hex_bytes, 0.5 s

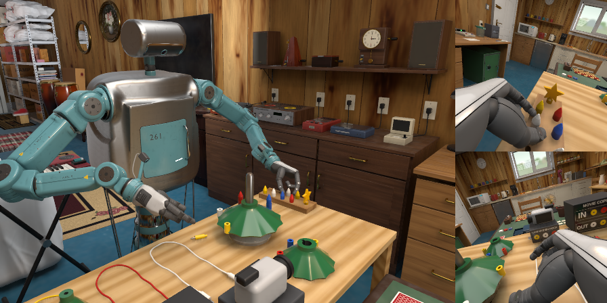R -117 413 797, 75 57 33, 40 0 -91, 44, tips 15 6 125, 15 87 126, 6 44 74. L 214 493 1111, -12 57 -81, -99 -1 14, 13, tips 15 -27 125, 16 -67 126, 6 -44 74. Base. Camera 1345, 0 29 96, 100 2 0

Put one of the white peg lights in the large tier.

8008008008008008008C1800800800800800800800800800800800800800800800FFC7FF7AC7F480E88E7F7800800800800800800
